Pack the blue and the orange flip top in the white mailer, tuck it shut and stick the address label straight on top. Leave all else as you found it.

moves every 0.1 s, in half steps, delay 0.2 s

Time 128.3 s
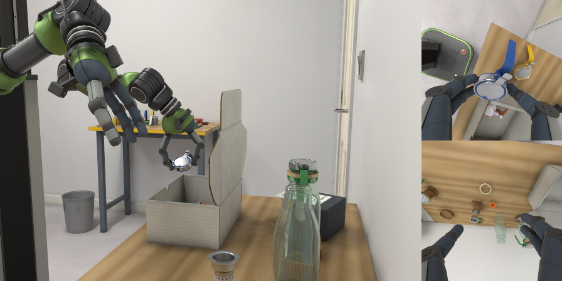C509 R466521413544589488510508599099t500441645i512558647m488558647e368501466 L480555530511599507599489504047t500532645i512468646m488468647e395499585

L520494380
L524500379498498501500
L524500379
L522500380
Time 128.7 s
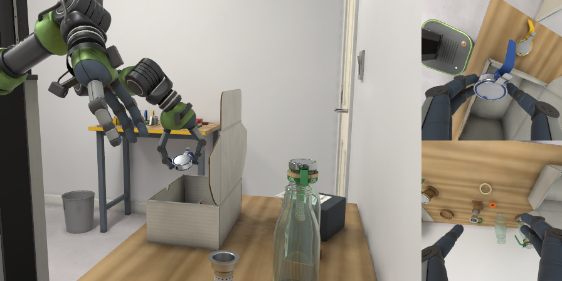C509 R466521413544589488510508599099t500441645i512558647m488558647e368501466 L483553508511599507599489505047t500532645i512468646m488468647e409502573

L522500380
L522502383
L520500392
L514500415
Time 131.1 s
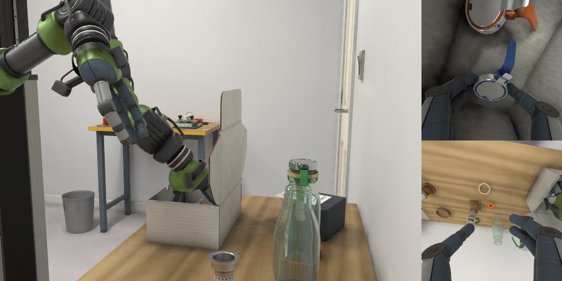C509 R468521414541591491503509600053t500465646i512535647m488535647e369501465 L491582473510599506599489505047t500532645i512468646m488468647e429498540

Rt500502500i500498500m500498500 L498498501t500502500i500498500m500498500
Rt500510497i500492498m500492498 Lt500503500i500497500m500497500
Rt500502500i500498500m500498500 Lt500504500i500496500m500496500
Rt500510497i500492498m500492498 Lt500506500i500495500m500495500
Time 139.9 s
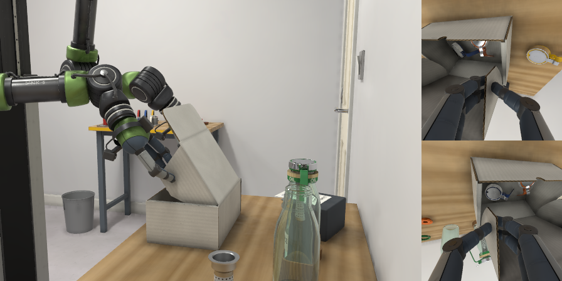C509 R477552464566574514501481598000t500493643i512508647m488506645e358498452 L492552517550574456548519586000t500506644i512491647m488493646e394498586

R489534502492494488500 L489536502501504487500
R492528503493496493500 L492528503503504491500
R496520501494496495500 L496520501503506493500
R497512502 L497514499i500523487m500514493
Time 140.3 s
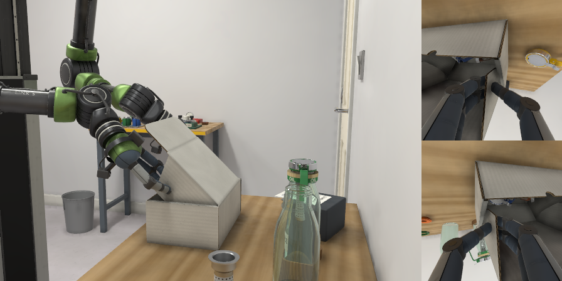C509 R475558464572569512497486599000t500493643i512508647m488506645e355497449 L490558518557569455551514585000t500506644i512491647m488493645e393497590

hold
hold
R499504503
hold
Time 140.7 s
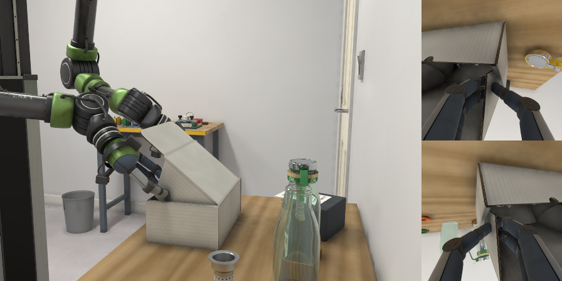C509 R475559464573568511497488599000t500493644i512508647m488506645e355497448 L490559518558567454553512584000t500506644i512491647m488493645e393497590

Rt500513494i500483491m500490495 Lt500487494i500518490m500511495
Rt500504498i500494497m500497498 Lt500496498i500506497m500504498
Rt500499500i500501500m500501500 Lt500501500i500499500m500499500
Rt500498500i500502500m500502500 Lt500502500i500498500m500498500
Rt500497500i500503500m500503500 Lt500503500i500497500m500497500
Rt500496500i500504500m500504500 Lt500504500i500496500m500496500
Rt500488501i500511500m500512501 Lt500512501i500490500m500489501
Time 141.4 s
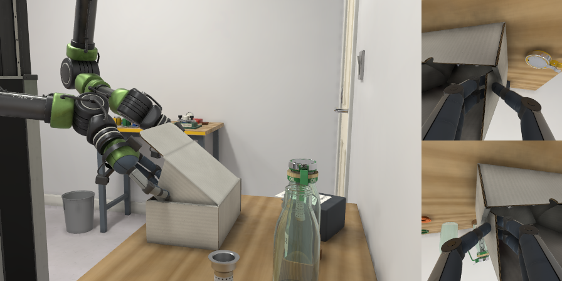C509 R475560464572568511496488599002t500490644i512511647m488507645e355497448 L490560518557568454553512584002t500509644i512488647m488492646e393497590

Rt500486501m500511501 Lt500514501i500492499
Rt500486501i500507499m500509501 Lt500514501m500492501
Rt500496500 Lt500505500
Rt500502500 L497498502t500499500m500498500
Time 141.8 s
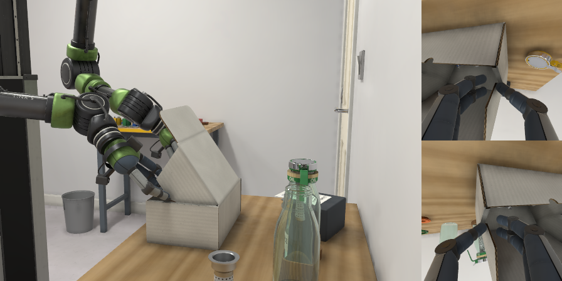C509 R475560464572568511496488599024t500478645i512520647m488518646e355497449 L490560517557568454553512584023t500521645i512480647m488482646e393497590

R489496502 L488494503
R475490505 L474490508
R453480513 L453482513
R434472516t500495500i500505500m500506500 L435474518
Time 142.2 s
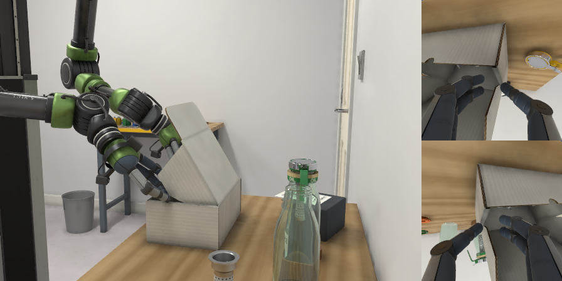C509 R474559464572568511496488599027t500477645i512521646m488520647e354496447 L489559518557568454553512584026t500523645i512479646m488480647e392496592

R423466514t500487500i500513500m500514500 L420468518498498501500
R425464500t500479500i500521500m500522500 L417464513495496503500
R456464464t500475500i500525500m500526500 L428464498485490510500
R490468429501500502500t500475500i500526500m500526500 L445464480474484518500
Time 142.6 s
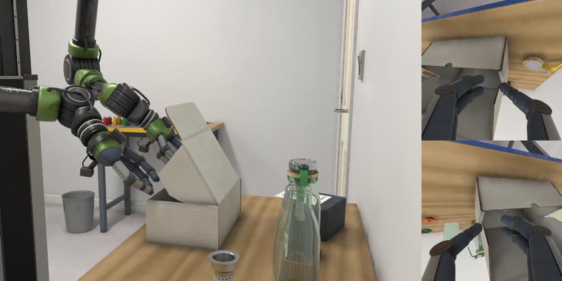C509 R463554467572568511496488599042t500469645i512529647m488529647e347491437 L477554521557568454552513584026t500522645i512479646m488479647e393492604

R518468410501498504500 L454462468468480524500
R542466408503496508500 L458462463465480527500
R559462413503494512500 L458462463465480527500
R587458426505490518500i500501500 L457460459463480530500
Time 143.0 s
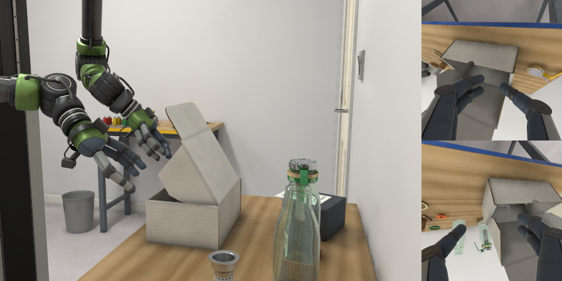C509 R461548455570570513495487599097t500443645i512556647m488556647e338489454 L466547517555567449541532586026t500522645i512479646m488479647e398490610

R614454444509486528500 L454456454460478534500
R634454462512480535500 L453454450457476537500
R642454473514478539500 L453452450457476539500
R643454479514476539500 L463448453458476541500
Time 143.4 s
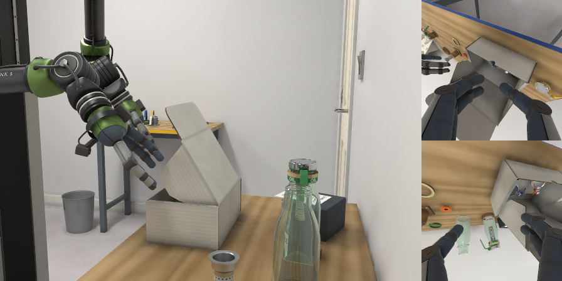C509 R477541443560577520491481598100t500441645i512558647m488558647e363500464 L458540510550563441521558579026t500522645i512479646m488479647e401490611

R643454482516478538500 L474444455458476541500i500501500m500501500
R645454488519478538500 L493438458456476545500t500499500i500502500m500502500
R644458494522476539500 L514430461453476549500t500500501i500501500m500501500
R624476522522474539500 L545422467455476550500t500498500i500502500m500502500
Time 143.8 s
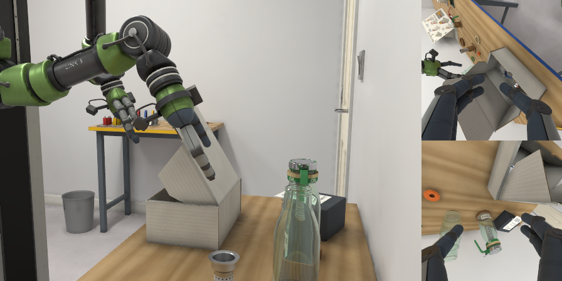C509 R503534439536586536483469593100t500441645i512558647m488558647e405501455 L452530501545558432492578561026t500522645i512479646m488480647e399491608

R593502558524474539500 L574418474458478548500t500499500i500499500m500499500
R548532591522478536500 L592418483460482544500m500499500
R510550607519482528500 L599424488464486539500i500499500
R485560612515486521500 L586436494473490531500
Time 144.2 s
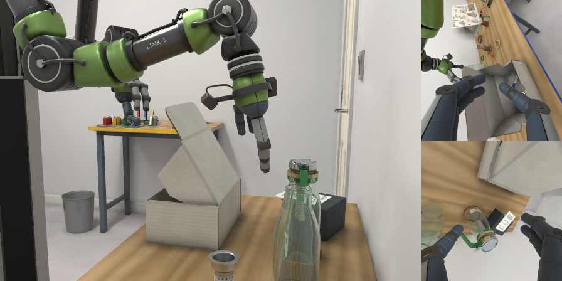C509 R524531446507585552479450584100t500441645i512558647m488558647e435489449 L461516495539551423458584535023t500521645i512480646m488481647e390496590

R475562612515488519500 L562454499481492522500
R474562610515488519500 L534472501490496514500
R474560607515488519500 L514488500495498506500
R479550590513490515500
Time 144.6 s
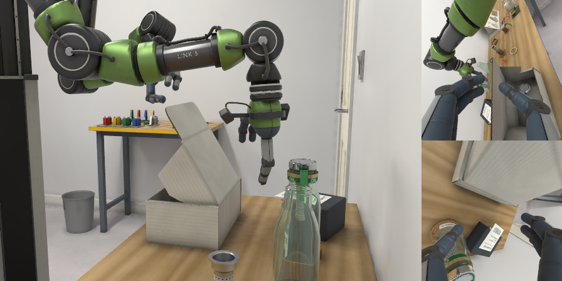C509 R522542466489579560480439577100t500441645i512558647m488558647e439487455 L476506493535545418441579518024t500521645i512480646m488480647e398501575

R482536566510494510500
R489520537506496505500
R494508516
hold
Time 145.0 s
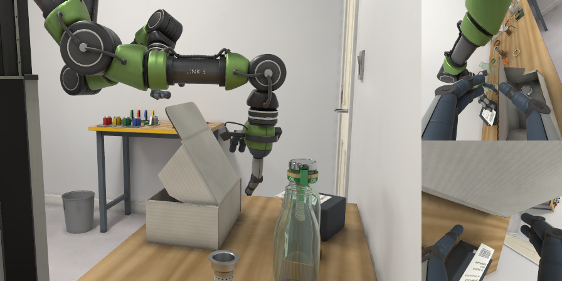C509 R518551481478573565481432571100t500441645i512558647m488558647e442485459 L477505493535544417440578516024t500521645i512480646m488480647e399501575

hold
hold
R497498499
hold
L496500501
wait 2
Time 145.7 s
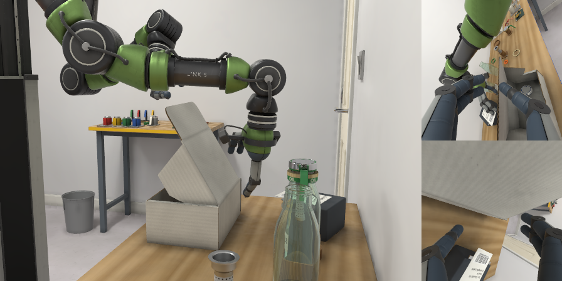C509 R518551483477572565481431570100t500441645i512558647m488558647e442485459 L477505493535544417440578516024t500521645i512480646m488480647e398501575

hold
L499508498
L502518496
L511534495
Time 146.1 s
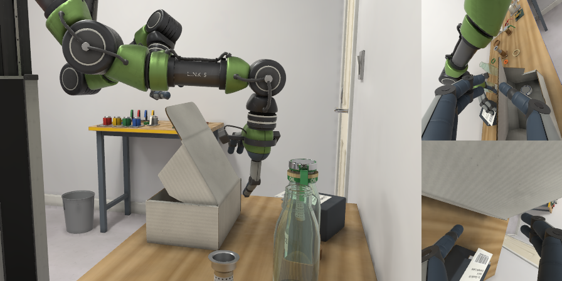C509 R518551483477572565481431570100t500441645i512558647m488558647e442485459 L477505493535544417440578516024t500521645i512480646m488480647e398501575

L517544493
L522548493
L522544493
L518534495
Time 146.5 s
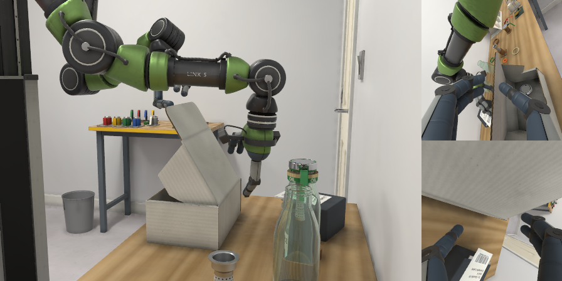C509 R518551483477572565481431570100t500441645i512558647m488558647e442485459 L480513492535544417440578516024t500521645i512480646m488480647e399501574

L511522498t500496500i500504500m500504500
L504512499500498500500m500505500
Lt500496500i500505500m500505500
Lt500496500i500505500m500505500
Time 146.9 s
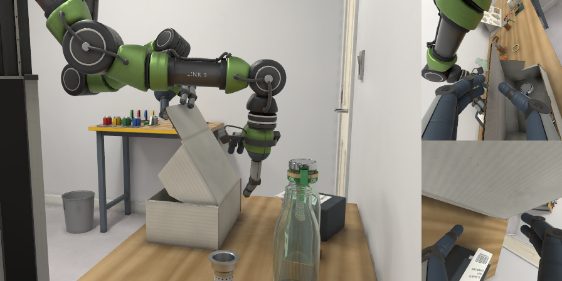C509 R518551482477572565481431570100t500441645i512558647m488558647e442485459 L483518491535544417440578516019t500518645i512482646m488482647e400501574

Lt500496500i500505500m500505500
Lt500496500i500505500m500505500
Lt500496500i500499500m500505500
Lt500496500i500499500m500505500
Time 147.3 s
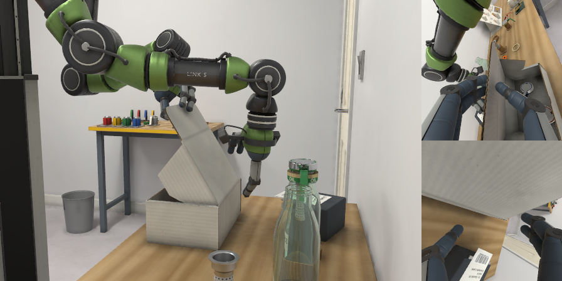C509 R518551483477572565481431570100t500441645i512558647m488558647e442485459 L483518491535544417439578516009t500514645i512487647m488488647e400501574

Lt500496500m500505500
Lt500496500m500505500
Lt500496500
Lt500497499i500504499m500504498
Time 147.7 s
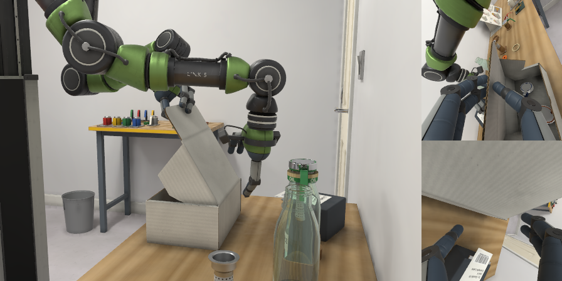C509 R518551483477572565481431570100t500441645i512558647m488558647e442485459 L483518492535544417439578516002t500509646i512486647m488493647e400501574

Lt500489494i500510496m500510495
Lt500482489i500516493m500516491
L497500499499500498500t500480488i500516493m500518491
L491504501497500492500i500516493m500518491
L482510505497500485500
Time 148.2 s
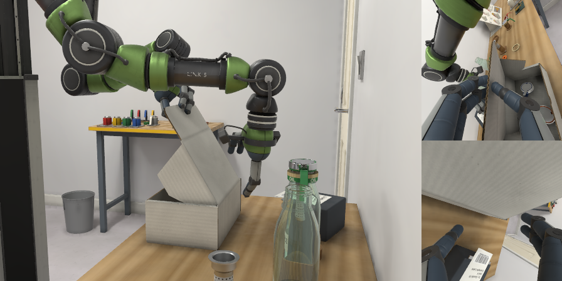C509 R518551482477572565481431570100t500441645i512558647m488558647e442485459 L483518491535544417440578516000t500506644i512489646m488494646e399501574

L473520506494500477500t500482490
L468528507494500473500
L468534507491500470500
L471538508492500467500
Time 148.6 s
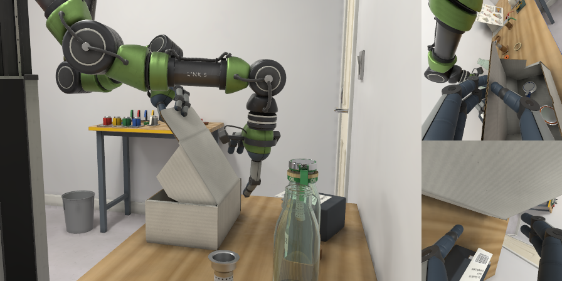C509 R518551483477572565481431570100t500441645i512558647m488558647e442485459 L479521492540537416449585513000t500506644i512489646m488494646e391499579

L476542507492500467500
L480544506492500467500
R497502502 L483544504492500467500
R493504505 L487546502492498467500
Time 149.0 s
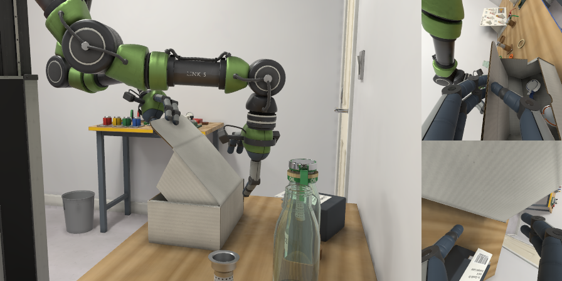C509 R518551483477572565481431570100t500441645i512558647m488558647e442485459 L475528494546523414468594508000t500506644i512489646m488494646e382495587

R488508511 L489546502492498467500
R483510514501500502500 L494546502490500468500
R481512518 L498544501491500470500
R480514521501500504500 L503544498493500468500
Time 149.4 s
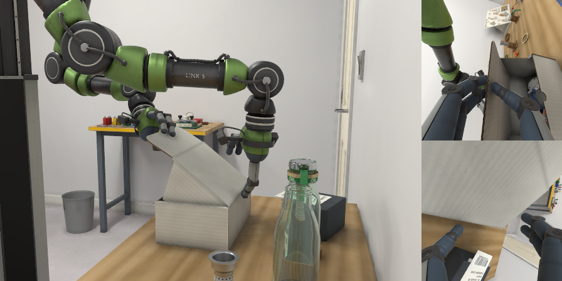C509 R516553484477572565482431570100t500441645i512558647m488558647e441486459 L473535494549509413488599503000t500506644i512488646m488494646e380492591

R474520523 L511544495493498468500
R471524525503502508500 L520544494490498468500t500484492i500518493m500520490
R470528523t500506502 L526542492490498468500t500484491i500517493m500520490
R470526520t500509503 L528538491492498471500t500488493i500512495m500516493
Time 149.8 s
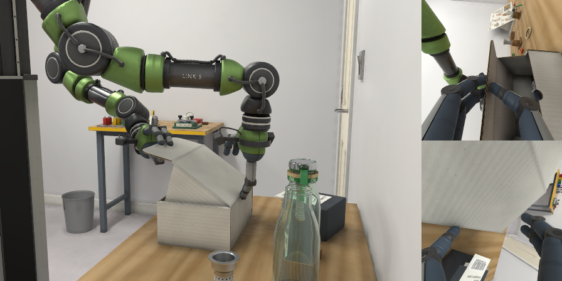C509 R515553486478574564480432571107t500434643i512558647m488558647e439486461 L473542494549494413508600497000t500504642i512489646m488491647e382493591

Rt500511504 L520526494496498481500t500495497i500502499m500508498
Rt500511503 Lt500499499i500496501m500503500
Rt500511503 Lt500500499i500494501m500502500
Rt500510502 Lt500501499i500493501m500502499
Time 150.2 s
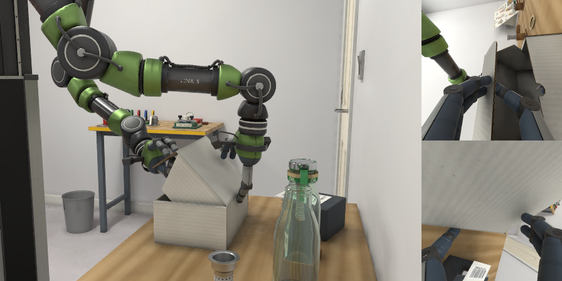C509 R513556488477573564481432571103t500438645i512558647m488558647e438488461 L476548493549484414522597494002t500507644i512491645m488485649e386496588

L503498498t500502499i500493500m500502498
Lt500515500i500487500m500493497
Rt500505501 Lt500522501i500487501m500490497
Rt500503500 Lt500517502i500492501m500490497
